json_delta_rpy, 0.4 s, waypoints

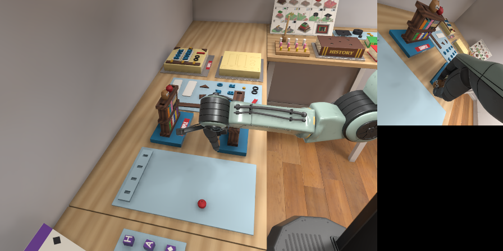R 563 -101 104, -18 -3 -98, 8 -100 2, 10, tips 20 36 149, 21 77 150, 8 52 82, -13 49 73. Camera 582 487 690, 9 -75 -66, -100 -9 -3

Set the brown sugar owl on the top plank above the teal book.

{"arm": {"position": {"x": -15.0, "y": -22.8, "z": 61.4}, "rotation": {"roll": -0.3, "pitch": 0.2, "yaw": 27.1}, "grip": 0.00, "thumb": {"thumb_x": 1.0, "thumb_y": 12.5, "thumb_z": -3.1}, "index": {"index_x": 1.6, "index_y": -11.7, "index_z": -3.1}, "middle": {"middle_x": 0.0, "middle_y": 0.0, "middle_z": -4.7}, "ring": {"ring_x": 0.0, "ring_y": 1.6, "ring_z": -4.4}}}
